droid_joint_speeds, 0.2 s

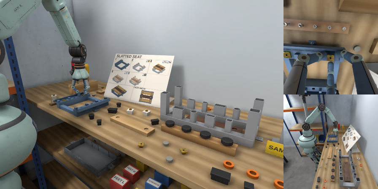R joints -23 39 104 -4 31 51, 448 192 49, 0 0 -100, 90 -43 0, 29, tips 0 -22 146, 19 11 146, -20 11 146. Torso joints 307. Base. Camera -107 -726 354, 74 60 -30, 63 -78 -2

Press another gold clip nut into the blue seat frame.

[0.00, -0.01, 0.00, 0.00, 0.00, 0.00, 0.78, 0.000, 0.000, 0.000, 0.006, 0.006, 0.000, 0.000, 0.000, 0.000, 0.000, 0.000, 0.000, 0.00]
